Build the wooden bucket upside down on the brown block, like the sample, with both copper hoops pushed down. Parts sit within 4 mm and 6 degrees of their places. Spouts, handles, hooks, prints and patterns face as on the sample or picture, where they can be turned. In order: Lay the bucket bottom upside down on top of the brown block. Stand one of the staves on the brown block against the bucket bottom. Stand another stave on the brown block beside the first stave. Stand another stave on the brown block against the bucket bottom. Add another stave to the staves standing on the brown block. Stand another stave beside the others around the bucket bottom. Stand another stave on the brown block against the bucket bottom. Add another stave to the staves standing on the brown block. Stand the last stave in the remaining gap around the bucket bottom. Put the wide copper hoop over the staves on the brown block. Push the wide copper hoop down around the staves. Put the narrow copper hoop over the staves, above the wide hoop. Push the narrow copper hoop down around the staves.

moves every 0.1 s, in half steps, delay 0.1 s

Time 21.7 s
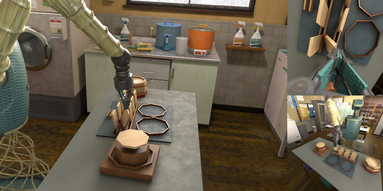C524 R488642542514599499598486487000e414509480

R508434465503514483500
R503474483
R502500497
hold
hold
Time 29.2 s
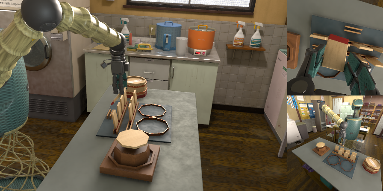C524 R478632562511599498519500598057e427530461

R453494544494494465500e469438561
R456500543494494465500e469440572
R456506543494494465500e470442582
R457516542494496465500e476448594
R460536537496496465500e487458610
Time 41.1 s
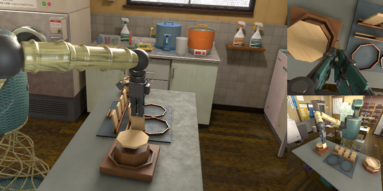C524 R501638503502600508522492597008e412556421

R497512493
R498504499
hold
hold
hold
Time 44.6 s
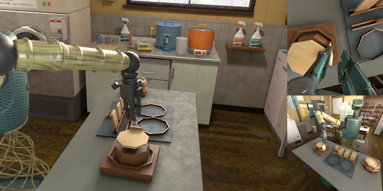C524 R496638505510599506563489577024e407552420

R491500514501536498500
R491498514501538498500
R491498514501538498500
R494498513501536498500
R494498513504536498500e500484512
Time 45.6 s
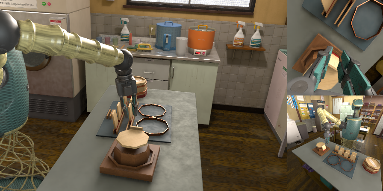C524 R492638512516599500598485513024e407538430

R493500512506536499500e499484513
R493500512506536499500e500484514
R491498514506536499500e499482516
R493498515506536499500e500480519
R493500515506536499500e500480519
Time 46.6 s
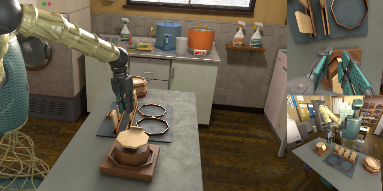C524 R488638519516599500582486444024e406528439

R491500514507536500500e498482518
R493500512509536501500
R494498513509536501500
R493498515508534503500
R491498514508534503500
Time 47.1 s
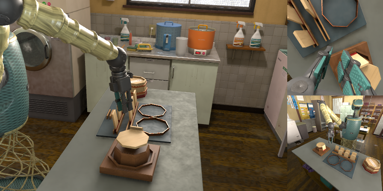C524 R487638522516599501561491421024e405524443

R491500514508536503500e497484519
R491500514506536501500e497484519
R491500514508536503500
R491500514508536503500
R493500512508536503500
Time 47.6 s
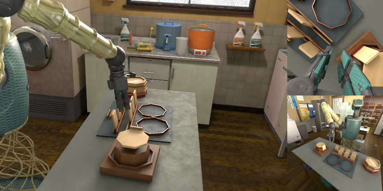C524 R484638526515599503527499404024e404518451

R494498513508536503500
R494498513508536503500e497484519
R491500514506534501500e497484519
R491500514506534501500
R491498514508536503500
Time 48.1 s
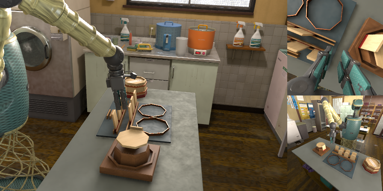C524 R482638529514599505492506400024e403512457

R491498514507536504500
R493500512507536504500
R494500513505536503500e496484528
R491500514505536503500
R491500514506536501500
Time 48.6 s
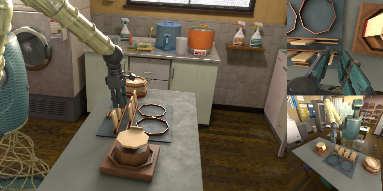C524 R480638533513599506458511410024e402507466

R493500512506536501500
R491500514505536503500
R493500515505536503500e495482537
R494498513503536502500e494482536
R493498512503536502500
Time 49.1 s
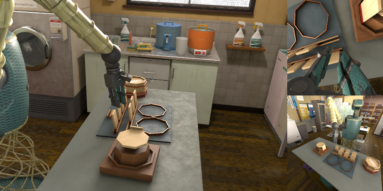C524 R479638536513599506432514428024e400502475

R493500512503536502500
R493500512503536502500
R491500514503536502500
R491500514503536502500
R493500512502538501500e492486547
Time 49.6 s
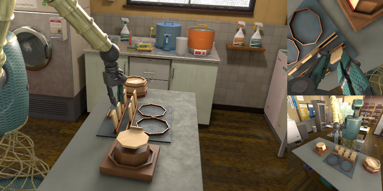C524 R476638539513599505411514456024e397497487

R491502514501538503500e492488550
R490504515501536503500
R490506515502536501500
R489510517502536501500
R490518515501534503500
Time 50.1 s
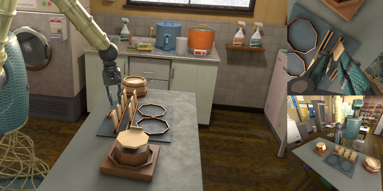C524 R474639544512599501401512494024e395493506

R494526513499528502500
R497528508499520502500
R499524502e518508516
R500516500500502500500e513506501
Re507502500
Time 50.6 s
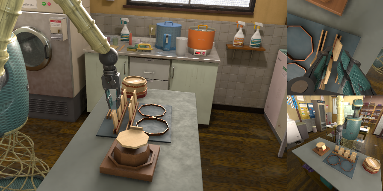C524 R473646545511599499401511510024e398494515

hold
hold
hold
R496508500500502496500
R491518499500502493500
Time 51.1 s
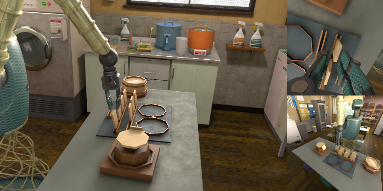C524 R473646545512599499401512510024e398494515

R490526501501502491500
R494530501501502491500
R497524501
R500512500498500499500
R502504501
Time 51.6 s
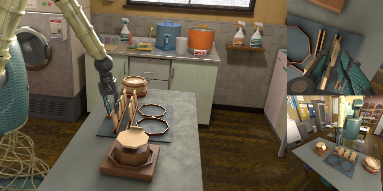C524 R471653546518598499402518512024e399495523

hold
hold
R498500499500500500476
hold
hold
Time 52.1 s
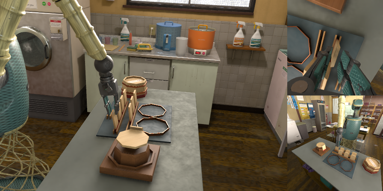C524 R471653545518598498402518512018e400495524

hold
R499498502
R499490502
R500478500
R500456500500498500500
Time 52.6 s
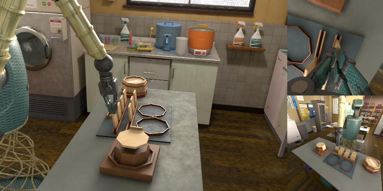C524 R472651546518598498402518512008e398494523

R499434502501494498500e450476455
R497418501499482497500e444476432
R498414499500470496500e444480416
R499426497500464496500
R501440498499462497500
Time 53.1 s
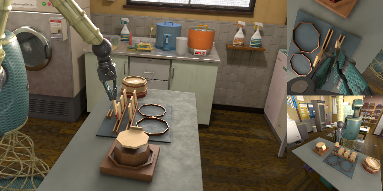C524 R471632546520598502402521495008e386489509

R502446501499462497500
R500448500499462497500e483508414
R498454499498466499500e502524388
R500460500497470498500e517542367
R502460497498470496500e521552369
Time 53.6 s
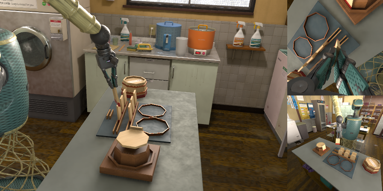C524 R471618545521597508410522462008e381491484

R502454497498466496500e518554381
R500448496497464498500e519558394
R500448496496464500500e515552415
R503452492496462500500e514548429
R504452490496462500500e526560424
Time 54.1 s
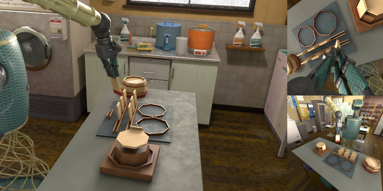C524 R472603543520597512431523431008e386508450

R503460483496462500500e538578417
R509478470494462501500e544590419
R513500461493464500500e548596424
R514514459493464500500e546598430
R512522458493462500500e543598439
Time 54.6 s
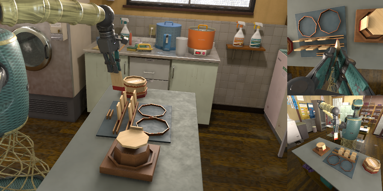C524 R474598536516598513457519412008e396527432

R512526458493462500500e537598448
R512524458493464500500e528584459
R512524458493464503500e514558471
R511524460493464503500e506538480
R513522461493464503500e503532483
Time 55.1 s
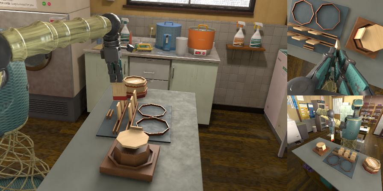C524 R478605523510599512491513401008e404551418

R514524459492462505500
R512524458492462505500
R512524458495464504500
R512522458495464504500
R513526456495462504500
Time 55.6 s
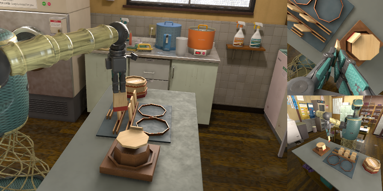C524 R482613510501600509530508405008e404561413

R515536450497462505500
R513554454498468503500e500546481
R510580466499478502500e503548483
R509592482499486502500e507540488
R507584493e508524495
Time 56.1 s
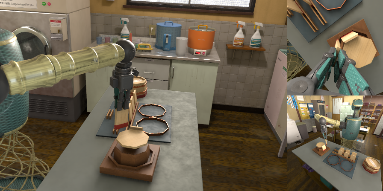C524 R485628500496600507552508415008e404570409

R505564496e504506500
R504538498
R506518499
hold
hold
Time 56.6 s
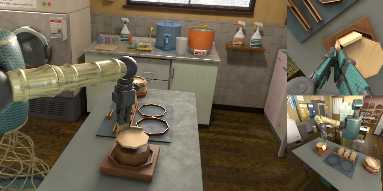C524 R487641499496600507553508416008e406573409

hold
hold
R499504497
R501510494502500501500
R501516494
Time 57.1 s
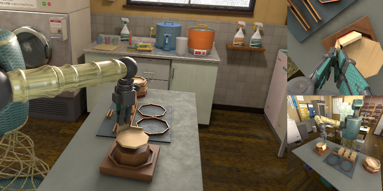C524 R487642498495600507553509416008e406574408

R502518497
R501516498502500501500
R501514498
R501512498502500501500
R500508500502500501500
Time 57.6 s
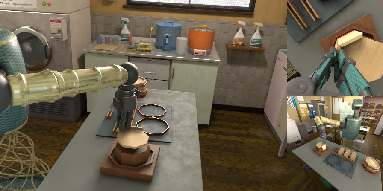C524 R487646497495599509553510416008e406575408

hold
hold
R500500500500500500510
R500502500500500500509
hold
R499498502
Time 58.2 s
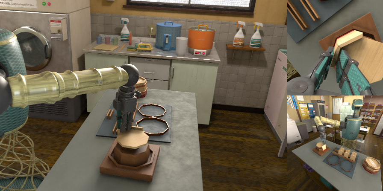C524 R487648497494599509553511416017e406576408

hold
R499490502
R499482502500500500507
R501466510500498500500
R501452524498496496500
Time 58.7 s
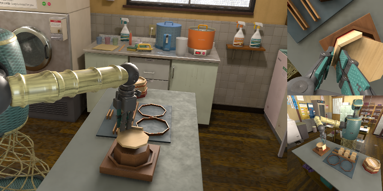C524 R487646497494599509553511416017e405575408

R502454549496490488500
R504464569494482480500e521464527
R504474573493478477500
R502482568494476475500
R502486565494476475500
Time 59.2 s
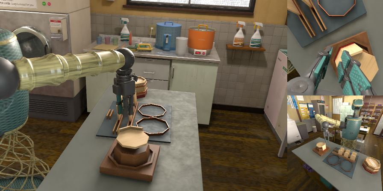C524 R488635510506600505564500423024e410566414

R503486566494476475500
R503486570493474477500e522470533
R503486575494472480500e528470539
R503486582493470484500e535462550
R503484589492470490500e541456563
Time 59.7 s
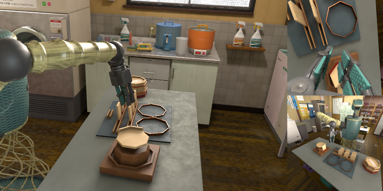C524 R489631531528596503580478444024e418553427

R502486591492470502500e546460574
R502488587491470511500e548466577
R501500581489470514500e552474580
R502514577490470515500e552484580
R501536567490472515500e552500571
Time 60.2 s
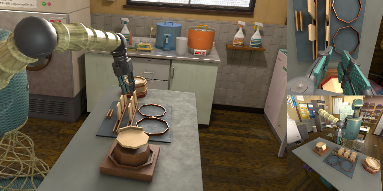C524 R490629553524597502592478469024e429545445

R500556552492474516500e552516563
R501564532494482513500e542522543
R500560514499490506500e528524523
R498542503e515518507
R500522500e506510501
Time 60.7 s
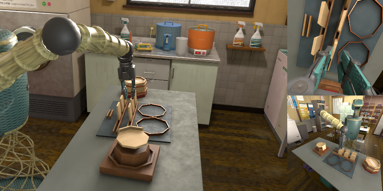C524 R490643565511599499599489489024e441548460

R500508500500500500500e502504501
R500502500e502502501
hold
hold
R498510499
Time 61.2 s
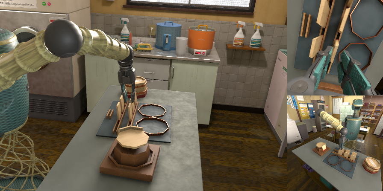C524 R490646565511599499599489490024e442550460

R499522497499502497500
R499528497
R499528497499502497500
R500522500
R500512500
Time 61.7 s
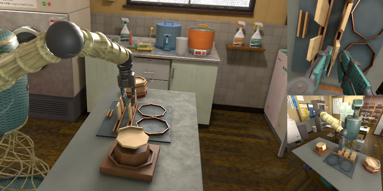C524 R490652564513599498598487488024e443551461

hold
hold
R499500502500500500476
hold
hold
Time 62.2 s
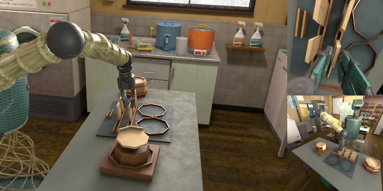C524 R490653564513599498598487488014e443551461

hold
R500498500
R500492500e500506496
R500480500
R498462499
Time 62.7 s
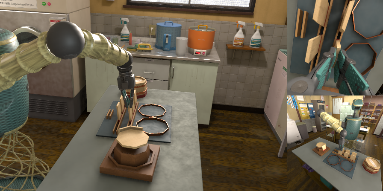C524 R490652564513599498598487488008e443551460

R499442494501498498500
R507428474501494491500e464482459
R516426449503488483500e453494432
R523440429504482479500e446506417
R527456420502478475500e444518413
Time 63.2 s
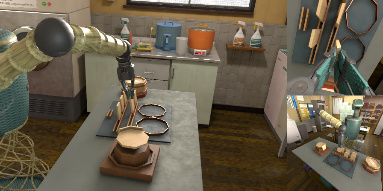C524 R492637558520598501598480493008e435548451

R530470418498478473500e444528413
R530476415495478473500e445534418
R530476410491476480500e448536425
R532476407487476487500e453536435
R533476405486478496500e460534447
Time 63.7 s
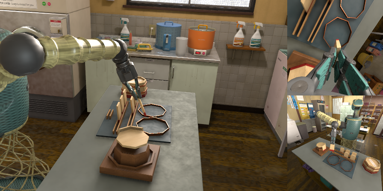C524 R500628535540591506590460515008e420556428

R531478406484478507500e467528458
R530480410487478518500e478520475
R529482417490480524500e490514486
R527494420490480527500e498512492
R525510423493480526500e507514497
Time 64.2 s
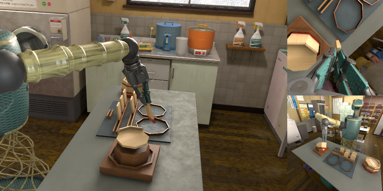C524 R509623509531595504588470538008e412564417

R522538436496482526500e512518500
R515564450498484525500e517522503
R505570473499488516500e516526501
R495562490500494507500
R489540498
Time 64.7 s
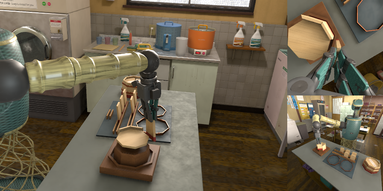C524 R514636493507600504584491554008e415571416

R489520503
R493506503
hold
R499498502499500502500
hold
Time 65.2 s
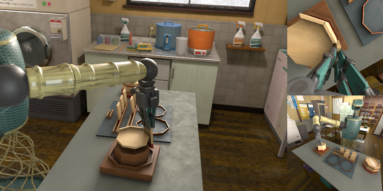C524 R512641492507600504584492554008e415572415

R499500502500500500500
R496506500501500498500
R492514497
R492516497501500498500
R496518500
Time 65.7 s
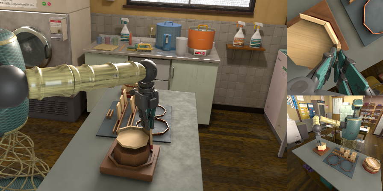C524 R511643492507600505584492554008e414573415

R497516498501500498500
R497516498501500498500
R496512500502500497500
R497508501
R499504502
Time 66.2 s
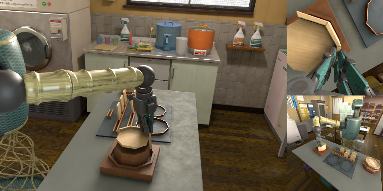C524 R510647492510599506584489554008e413575412

R499502502
hold
hold
R499502502500500500510
R499502502500500500509
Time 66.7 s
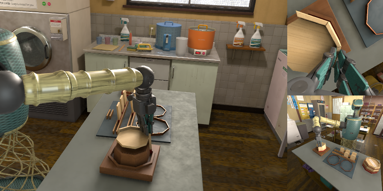C524 R510647492510599506584488554008e413575412

hold
hold
R499494502
R499486502
R496472502498502499507
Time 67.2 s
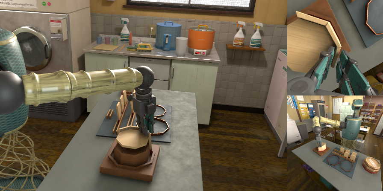C524 R510647492510599506584488554017e413575412

R492452509
R484444533500504493500e493486500
R473448561499508483500e493486500
R464456579500512477500
R459462588503516473500
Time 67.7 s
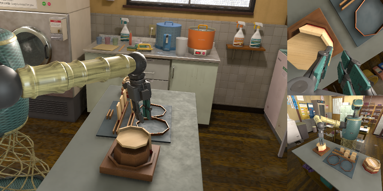C524 R506635501519598505585481549024e411572412

R460466590505518473500
R460470590509518475500e505470518
R460470590510518480500e513468525
R460468590512520489500e520458536
R459468592514520497500e525450546
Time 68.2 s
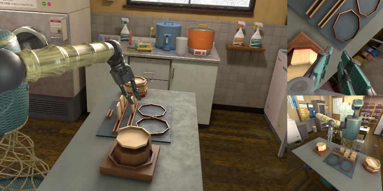C524 R495626525541591505585459532024e412563417

R459468592513518501500e526448549
R457470591514518504500e526448556
R459470592513518506500e526446561
R460472590510518511500e528446567
R457476591508518517500e532448577
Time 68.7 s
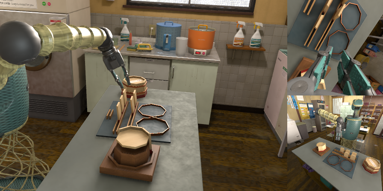C524 R482616553540591508591460509024e420545437

R464508576504520524500e539462577
R474558552499520528500e548488570
R486590529496518528500e553510559
R493602515495514527500e553524547
R496594507495510523500e546528536
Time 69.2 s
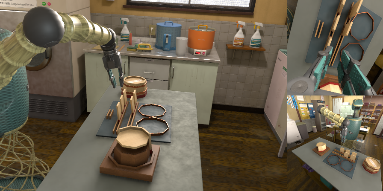C524 R476632566518598501598482492024e433542455

R496578502497506512500e533526523
R497556501499504506500e522520514
R500534500e513514506
R502516501
hold
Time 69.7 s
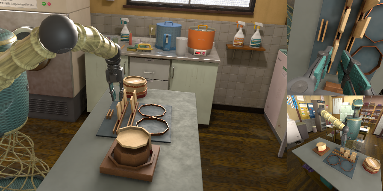C524 R475646567511599499599489489024e439546459

hold
hold
R498510499
R499522497499502497500
R501528498
R501530498
